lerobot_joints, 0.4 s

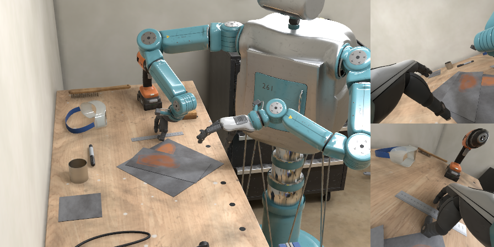R joints 92 59 -124 125 -117 103 30, 321 -399 880, 26 -22 -94, -64 -77 0, 24, tips 16 20 106, 17 74 107, 6 44 75. L joints 54 25 -73 125 7 -58 73, 418 -84 1010, 21 -54 -82, -80 39 -46, 96, tips 15 12 123, 21 -106 124, 4 -106 125. Torso joints 332. Camera 1736 732 1908, -72 -51 -47, -57 82 0
{"right_j1.pos": 91.8, "right_j2.pos": 59.4, "right_j3.pos": -123.8, "right_j4.pos": 124.9, "right_j5.pos": -116.5, "right_j6.pos": 102.6, "right_j7.pos": 29.6, "right_grip.pos": 25, "right_thumb_x.pos": 16.1, "right_thumb_y.pos": 20.1, "right_thumb_z.pos": 106.4, "right_index_x.pos": 16.6, "right_index_y.pos": 73.9, "right_index_z.pos": 107.3, "right_middle_x.pos": 6.1, "right_middle_y.pos": 43.6, "right_middle_z.pos": 74.7, "left_j1.pos": 54.0, "left_j2.pos": 25.0, "left_j3.pos": -73.5, "left_j4.pos": 125.5, "left_j5.pos": 7.2, "left_j6.pos": -58.2, "left_j7.pos": 72.6, "left_grip.pos": 100, "left_thumb_x.pos": 15.0, "left_thumb_y.pos": 12.1, "left_thumb_z.pos": 123.1, "left_index_x.pos": 21.1, "left_index_y.pos": -106.0, "left_index_z.pos": 124.1, "left_middle_x.pos": 4.3, "left_middle_y.pos": -106.4, "left_middle_z.pos": 125.2, "t1.pos": 332.3}

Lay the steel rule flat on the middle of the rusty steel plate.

{"right_j1.pos": 91.0, "right_j2.pos": 59.0, "right_j3.pos": -123.9, "right_j4.pos": 124.0, "right_j5.pos": -117.2, "right_j6.pos": 101.8, "right_j7.pos": 29.6, "right_grip.pos": 26, "right_thumb_x.pos": 16.2, "right_thumb_y.pos": 19.4, "right_thumb_z.pos": 106.5, "right_index_x.pos": 16.5, "right_index_y.pos": 74.4, "right_index_z.pos": 107.4, "right_middle_x.pos": 6.1, "right_middle_y.pos": 43.3, "right_middle_z.pos": 74.4, "left_j1.pos": 54.0, "left_j2.pos": 24.9, "left_j3.pos": -73.5, "left_j4.pos": 125.4, "left_j5.pos": 7.2, "left_j6.pos": -58.1, "left_j7.pos": 72.6, "left_grip.pos": 99, "left_thumb_x.pos": 14.7, "left_thumb_y.pos": 12.0, "left_thumb_z.pos": 123.1, "left_index_x.pos": 21.0, "left_index_y.pos": -105.7, "left_index_z.pos": 123.9, "left_middle_x.pos": 4.4, "left_middle_y.pos": -105.5, "left_middle_z.pos": 124.8, "t1.pos": 332.3}
